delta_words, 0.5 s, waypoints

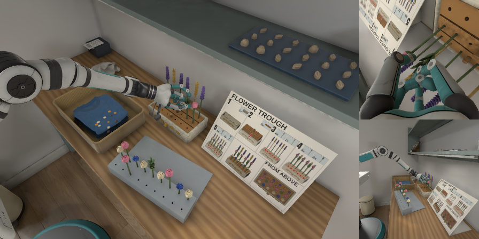R 46 661 673, 92 38 7, -7 0 100, 40, tips 0 -24 148, -11 3 116, 18 24 146, -17 24 146, 21 7 90. Base. Camera 847, 1 76 65, 100 -2 0

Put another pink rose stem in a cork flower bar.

R left 9 up 1 near 1 open 5t500499499i498501496m501501501r498502501l499500503 B500500500
